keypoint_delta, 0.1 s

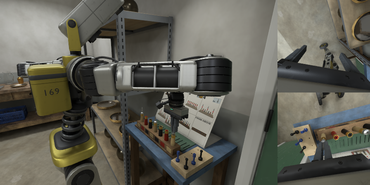R 165 354 593, 0 100 0, -51 0 86, 6. L -454 338 1020, 0 100 0, 100 0 -8, 110. Base. Camera 482, 0 28 96, 100 2 0

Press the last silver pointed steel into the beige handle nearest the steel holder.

R500508500498500504503500494 L500500500 B500500500
